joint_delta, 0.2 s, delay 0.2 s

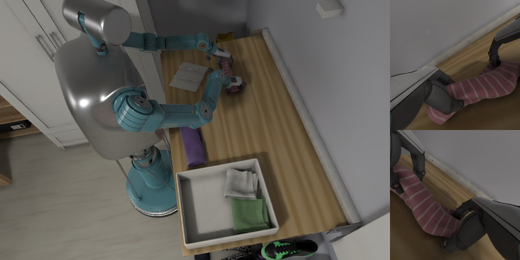R joints 51 1 -65 55 7 -55 78, 592 3 796, 8 20 -98, 98 -21 4, 62, tips 15 9 124, 21 86 126, 4 87 125. L joints 50 17 -46 57 40 -45 16, 628 143 818, -1 -17 -98, -98 20 -2, 18, tips 15 -31 124, 21 -64 125, 4 -65 125. Torso joints 350. Base. Camera 49 -811 1915, 18 52 -84, 88 -47 -11

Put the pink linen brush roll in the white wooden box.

R501499500495500502500468t501520498i500486499m500487500 L500500500500500500500485t500496499i500502499m500501499 B500500500
